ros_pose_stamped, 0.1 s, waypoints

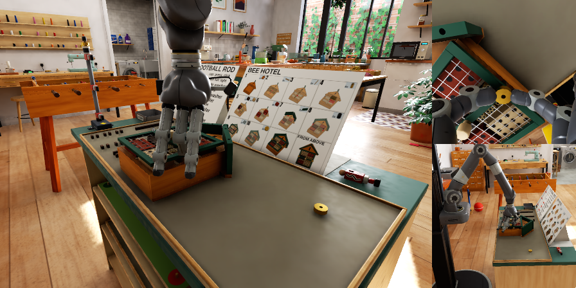R 494 53 107, 0 0 -100, -82 -58 0, 18, tips 0 -23 158, 30 111 168, 0 19 160, -30 111 168. Camera 186 -328 309, 67 65 -36, 69 -72 0
pose: {position: {x: 0.4945, y: 0.0529, z: 0.1074}, orientation: {x: -0.888, y: 0.460, z: 0.002, w: 0.001}}
gripper: {position: 0.0181}
thumb: {thumb_x: 0.0000, thumb_y: -0.0227, thumb_z: 0.1578}
index: {index_x: 0.0303, index_y: 0.1108, index_z: 0.1680}
middle: {middle_x: 0.0000, middle_y: 0.0187, middle_z: 0.1598}
ring: {ring_x: -0.0303, ring_y: 0.1107, ring_z: 0.1682}

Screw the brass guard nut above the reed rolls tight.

pose: {position: {x: 0.4945, y: 0.0529, z: 0.1074}, orientation: {x: -0.876, y: 0.483, z: -0.001, w: 0.000}}
gripper: {position: 0.0199}
thumb: {thumb_x: 0.0000, thumb_y: -0.0243, thumb_z: 0.1579}
index: {index_x: 0.0303, index_y: 0.1144, index_z: 0.1654}
middle: {middle_x: 0.0000, middle_y: 0.0205, middle_z: 0.1600}
ring: {ring_x: -0.0303, ring_y: 0.1155, ring_z: 0.1645}
